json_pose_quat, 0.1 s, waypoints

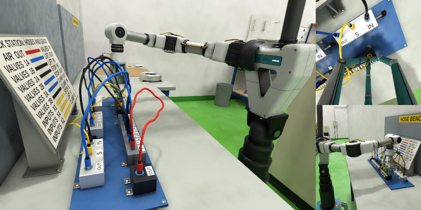R 615 -366 90, 0 0 -100, -85 -53 0, 8, tips 0 -10 200, 10 6 199, -8 5 200. Base. Camera 682 523 354, -29 -89 -35, -96 29 6
{"arm": {"position": [0.615, -0.366, 0.090], "rotation": [0.001, 0.874, -0.485, -0.001], "gripper": 0.008, "thumb": [0.000, -0.010, 0.200], "index": [0.010, 0.006, 0.199], "middle": [-0.008, 0.005, 0.200]}, "base": [0.000, 0.000, 0.000]}

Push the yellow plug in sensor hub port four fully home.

{"arm": {"rotation": [0.000, 0.878, -0.478, 0.000], "gripper": 0.002, "thumb": [0.000, -0.009, 0.200], "index": [0.009, 0.006, 0.199], "middle": [-0.003, 0.002, 0.200]}}
